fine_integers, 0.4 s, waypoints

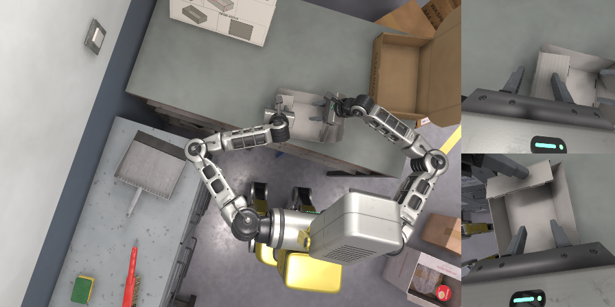R 486 -11 96, 4 53 -85, 100 -7 0, 48. L 486 135 98, 60 -3 -80, -5 -100 -1, 55. Base. Camera 197 297 1256, 7 0 -100, 11 -99 1
48615,-1071,9630,-19815,-18364,-5647,4833,48591,13537,9764,29692,-814,9861,5476,0,0,0

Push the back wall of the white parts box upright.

55873,-1647,7198,-19854,-18315,-5704,4033,48625,13805,9264,29873,-831,9774,5454,0,0,1
